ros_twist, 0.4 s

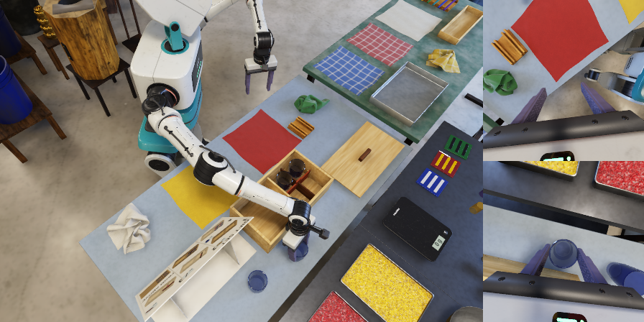R 589 -573 70, 17 -12 -98, -56 -83 0, 68. L 387 122 164, 0 -1 -100, -94 -34 0, 88. Base. Camera 374 -951 1211, -2 54 -84, 100 9 4

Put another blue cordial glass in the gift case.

right_twist: {linear: {x: -0.001, y: -0.001, z: 0.027}, angular: {x: 0.00, y: 0.00, z: 0.00}}
right_gripper: {position: 0.061}
left_twist: {linear: {x: 0.000, y: 0.000, z: 0.000}, angular: {x: 0.00, y: 0.00, z: 0.00}}
left_gripper: {position: 0.088}
cmd_vel: {linear: {x: 0.000, y: 0.000}, angular: {z: 0.000}}
